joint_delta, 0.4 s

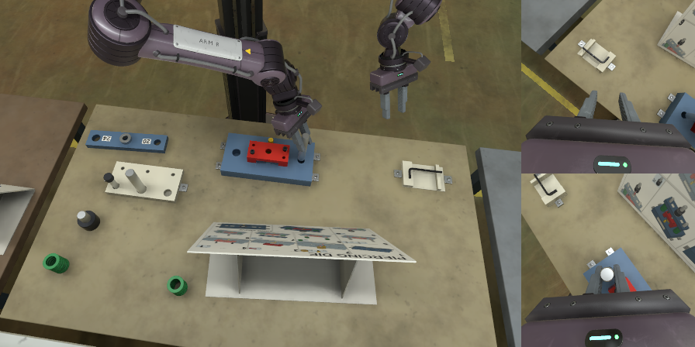R joints 78 21 -114 103 -41 -35 -55, 442 25 121, 38 26 -89, 57 -82 0, 20. L joints 87 71 -124 124 -35 -44 -47, 434 281 154, 50 7 -86, 15 -99 0, 40. Torso joints 915. Base. Camera 888 -227 902, -45 13 -89, 29 96 -1

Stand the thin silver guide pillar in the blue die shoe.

R491492496482506504493481 B500500500
